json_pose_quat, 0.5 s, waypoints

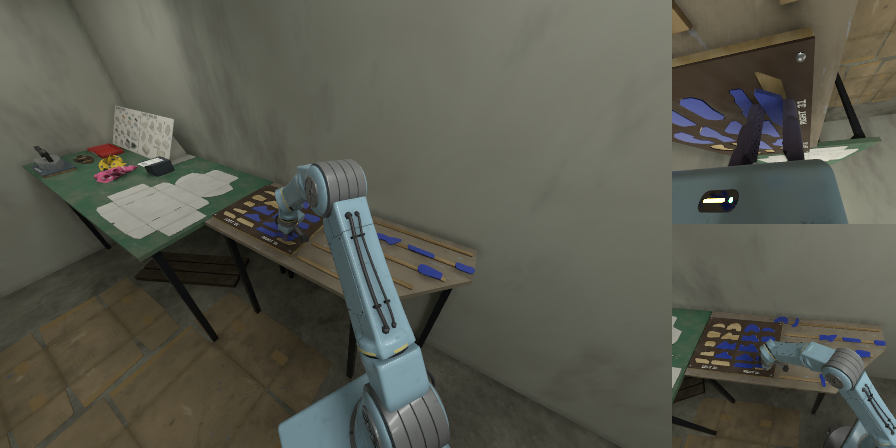R 674 36 56, 22 13 -97, -55 83 -1, 23. Head -26 38. Camera 17 147 620, 71 -35 -62, -44 -90 0
{"arm": {"position": [0.674, 0.036, 0.056], "rotation": [0.125, -0.287, 0.949, 0.031], "gripper": 0.023}, "head": [-0.455, 0.663]}

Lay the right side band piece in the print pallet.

{"arm": {"position": [0.674, 0.035, 0.043], "rotation": [0.123, -0.286, 0.950, 0.029], "gripper": 0.021}}
